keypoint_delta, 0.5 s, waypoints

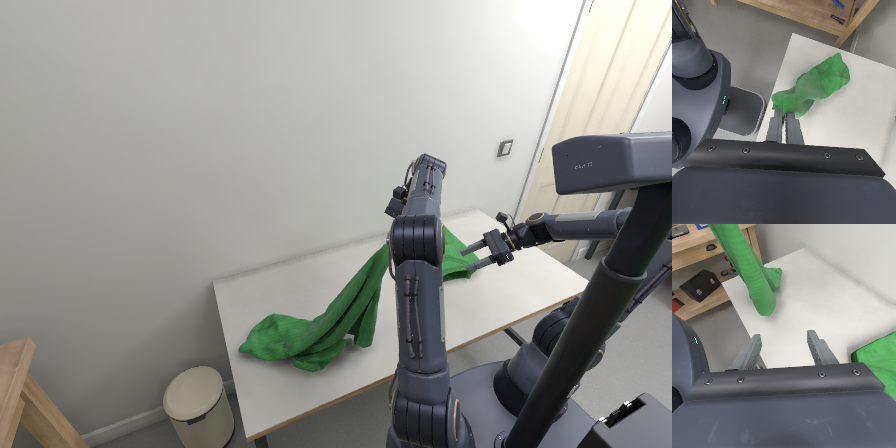R 403 685 840, -81 58 7, 8 0 100, 66. L 147 565 750, -40 86 -31, -61 0 79, 5. Base. Camera 1016, 0 55 84, 100 1 0

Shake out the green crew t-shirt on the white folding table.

R498501501500499500500499500 L497501502503501496497500504 B476472500
